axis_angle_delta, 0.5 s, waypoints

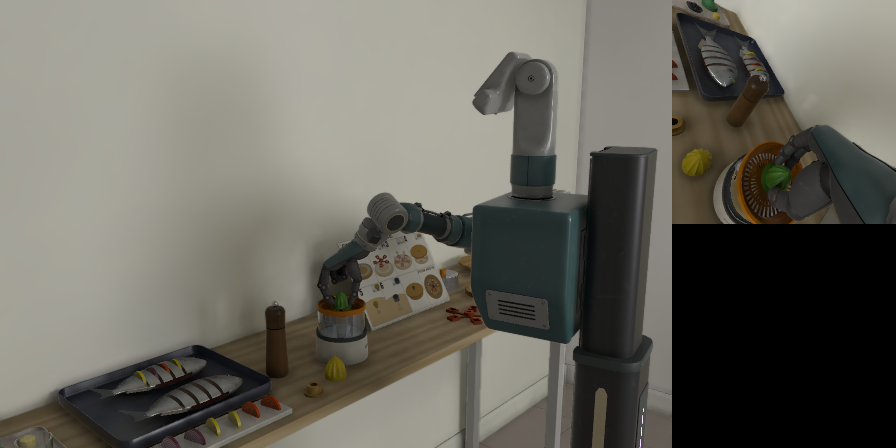R 492 -54 138, 0 -1 -100, 91 42 0, 27, tips 15 24 124, 24 66 125, 6 66 125, -10 43 56, -22 42 51. Base. Camera -311 1103 608, 56 -80 -21, -82 -57 -2

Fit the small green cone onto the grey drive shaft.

position: 0.0 0.1 -1.3; rotation: -0.80 -0.42 0.43 0.5; gripper: 1.1; thumb: 0.1 1.4 -0.3; index: -0.1 -0.7 -0.2; middle: 0.0 -0.7 -0.2; ring: 0.0 0.0 0.0; little: 0.0 0.0 0.0
base: 0.0 0.0 0.0
